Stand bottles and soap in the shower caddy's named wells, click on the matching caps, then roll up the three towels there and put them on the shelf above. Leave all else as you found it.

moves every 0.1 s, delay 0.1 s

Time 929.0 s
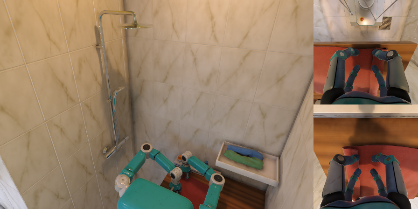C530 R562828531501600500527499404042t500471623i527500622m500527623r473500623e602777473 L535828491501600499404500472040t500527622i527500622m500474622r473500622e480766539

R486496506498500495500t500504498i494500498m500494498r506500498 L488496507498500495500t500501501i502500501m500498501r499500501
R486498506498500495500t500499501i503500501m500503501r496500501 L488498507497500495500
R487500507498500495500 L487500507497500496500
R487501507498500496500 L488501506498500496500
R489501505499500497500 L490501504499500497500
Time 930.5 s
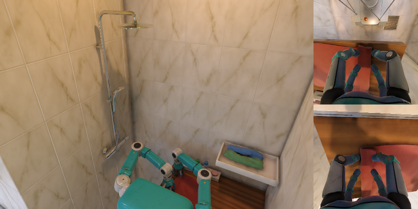C530 R552830537512599494527491404041t500472623i527500623m500527623r472500623e584777480 L526831496512599493404509472041t500527623i528500623m500473623r473500623e465771546

R499510500 L499510500
R499508500 L500508499
R499505499 L500505499
R500502499
hold
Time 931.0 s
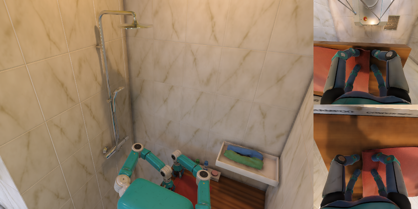C530 R552835537512599494527491404041t500472623i527500623m500527623r472500623e584779480 L526835496512599493404509472041t500527623i528500623m500473623r473500623e465774546

Ri501500501 L500499499
Rm500501500
Rm500501501 Lm500499500
hold
Rm500501501 Lm500503501r503500501
hold
Rm500502500 Lm500503501r503500501
Lm500503501r503500501
Ri502500500 Lm500504501r504500501
hold
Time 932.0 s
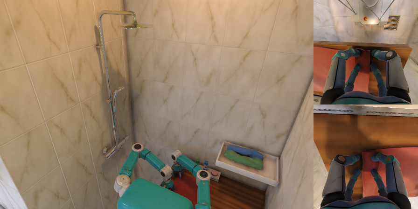C530 R552835537512599494527490404042t500472623i527500623m500528623r472500623e584779480 L526835496512599493404509472039t500527623i528500623m500475625r477500625e465774546

Lr504500501
Ri502500501 Lm500504501
Lr504500501
hold
Lm500504500r505500499
Lm500505500r506500499
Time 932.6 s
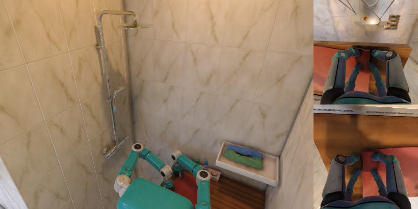C530 R552835537512599494527490404042t500472623i528500623m500528623r472500623e584779480 L526835496512599494405510472037t500527623i528500623m500477626r482500626e465773546

Lm500505499r507500498
Rm500498501r502500501 Lm500506499r506500498
Lm500507499r507500498
Rm500498501 Lm500506499r507500498
Rm500498501r502500501 Lm500507498r506500498
Rm500498501r502500501 Lm500508498r506500498
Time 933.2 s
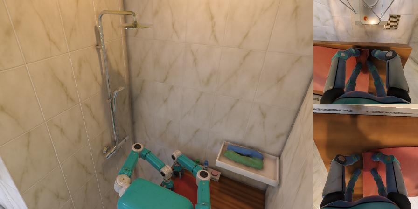C530 R552835537512599494527490404041t500472623i528500623m500527624r474500624e584779480 L526835496512599494405510472035t500527623i528500623m500479627r490500624e465773546

Rr502500501
Rm500498501r502500501 Lm500507498r504500498
Rr502500500 Lm500507498
Rm500498500r502500500 Lm500508498
Rm500497500r502500500
Rr502500500
Rr503500500 Lm500508497
Rm500497500
Rr503500500
hold
R500499500m500497500r503500500 L499500499
hold
R500499499r503500500
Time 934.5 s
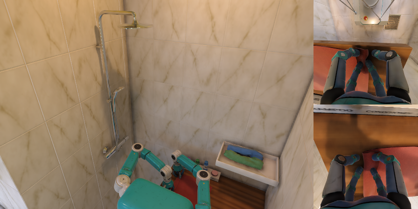C530 R552834537512599493527490404040t500472623i528500623m500526626r482500625e584779480 L527835496512599494405510472032t500528623i528500623m500482626r493500623e465773546

Rm500497500 L499500499
R500499500r503500500 L499499499
R499498500r503500499
Rr504500499
Rm500497500r504500499
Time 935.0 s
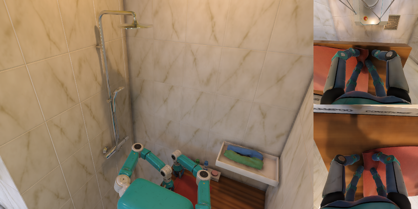C530 R551834537512599493527490404039t500472623i529500624m500525627r488500624e584779480 L526834496512599493404510472032t500528623i528500623m500482626r493500623e465773546

hold
Rr504500499
Rm500496500r504500499
Rm500496499r504500499
Rm500495499r504500499
Rm500495499
Rr502500499
Rm500495499
hold
Rm500495499 L499499500
Rm500495499
hold
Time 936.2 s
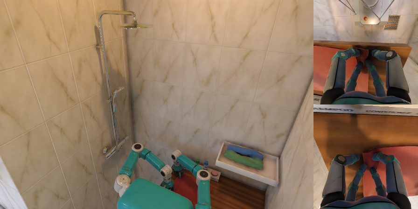C530 R551834537512599493527490404037t500472623i529500624m500523627r494500622e584779480 L526834497512599493404509472032t500528623i528500623m500483626r493500623e465773546

Rm500495499
Rm500494498 Lm500507498
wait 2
Rm500503500r497500500 Lm500508497
Rm500503500
hold
Rm500502500r497500500
Rm500502500
Rm500502500r497500500
Rm500502500
Rm500502500r497500500
